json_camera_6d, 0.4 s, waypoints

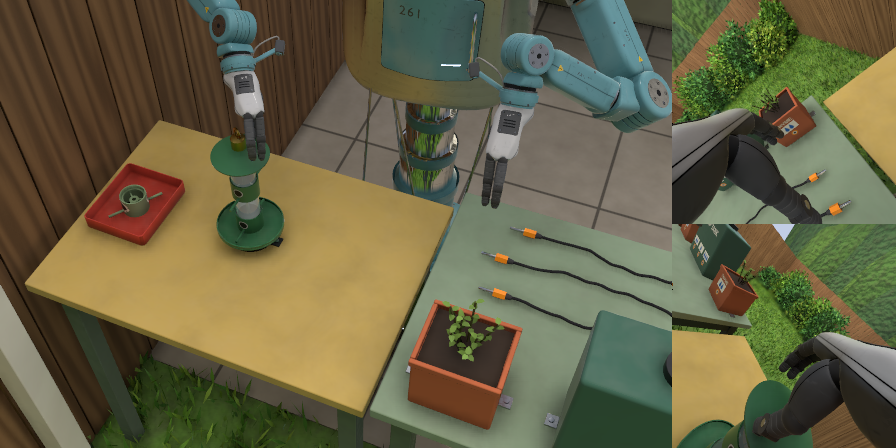R -151 -153 1582, 6 81 58, 15 57 -81, 66, tips 16 4 124, 21 85 126, 4 84 125. L 281 -84 1472, 2 65 76, 27 -74 62, 96, tips 15 12 123, 21 -106 124, 4 -106 125. Base. Camera 2137, -2 -65 -76
{"right": {"position": [-0.151, -0.153, 1.582], "rotation": [0.987, -0.134, 0.088, 0.149, 0.566, -0.811], "gripper": 0.066, "thumb": [0.016, 0.004, 0.124], "index": [0.021, 0.085, 0.126], "middle": [0.004, 0.084, 0.125]}, "left": {"position": [0.281, -0.084, 1.472], "rotation": [-0.963, -0.191, 0.187, 0.267, -0.738, 0.619], "gripper": 0.096, "thumb": [0.015, 0.012, 0.123], "index": [0.021, -0.106, 0.124], "middle": [0.004, -0.106, 0.125]}, "base": [0.000, 0.000, 0.000]}

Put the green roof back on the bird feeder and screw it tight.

{"right": {"position": [-0.162, -0.157, 1.577], "rotation": [0.988, -0.132, 0.084, 0.148, 0.621, -0.770], "gripper": 0.053, "thumb": [0.015, 0.012, 0.125], "index": [0.021, 0.079, 0.125], "middle": [0.004, 0.078, 0.125]}, "left": {"position": [0.281, -0.083, 1.472], "rotation": [-0.963, -0.191, 0.187, 0.267, -0.739, 0.619], "gripper": 0.096, "thumb": [0.015, 0.012, 0.123], "index": [0.021, -0.106, 0.124], "middle": [0.004, -0.106, 0.125]}, "base": [0.000, 0.000, 0.000]}
